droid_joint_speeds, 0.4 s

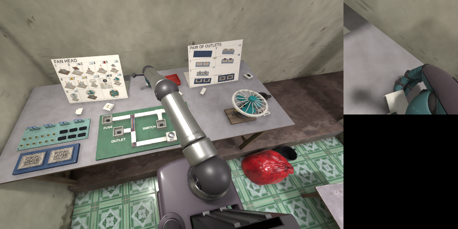R joints -14 84 -5 30 -10 31 23, 831 157 842, 0 0 -100, 100 -3 0, 35, tips 15 21 124, 24 71 125, 6 71 125, -10 40 61, -21 40 55. Torso joints 734. Base. Camera 14 141 1607, 54 -11 -84, -20 -98 0

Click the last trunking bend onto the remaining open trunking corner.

[0.22, -0.63, 0.55, 1.13, -0.06, -0.47, -0.85, 0.79, -0.001, -0.005, 0.000, -0.001, 0.004, 0.001, 0.001, 0.006, 0.002, 0.000, 0.001, -0.008, -0.001, 0.003, -0.007, 0.000, 0.000, 0.000, 0.000]
